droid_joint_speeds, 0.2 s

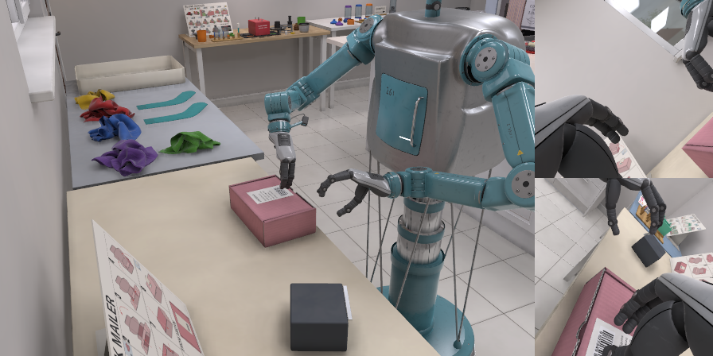R joints 45 31 -52 104 60 -68 -25, 452 -71 113, 9 -3 -100, 25 97 -1, 26, tips 15 26 124, 21 67 125, 4 68 125. L joints 27 50 -81 124 -67 -65 103, 418 136 141, 78 -17 -60, -59 14 -80, 67, tips 15 -6 124, 21 -88 125, 4 -88 125. Torso joints 357. Base. Camera 957 1033 718, -34 -83 -44, -92 39 -3

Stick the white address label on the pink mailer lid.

[-0.12, 0.06, -0.01, -0.11, 0.01, 0.16, -0.17, 0.73, 0.000, 0.000, 0.000, 0.000, 0.000, 0.000, 0.000, 0.000, 0.000, 0.00, 0.00, 0.00, 0.00, 0.00, 0.00, 0.00, 0.30, 0.000, 0.000, 0.000, 0.000, 0.000, 0.000, 0.000, 0.000, 0.000, 0.000, 0.000, 0.000, 0.00]
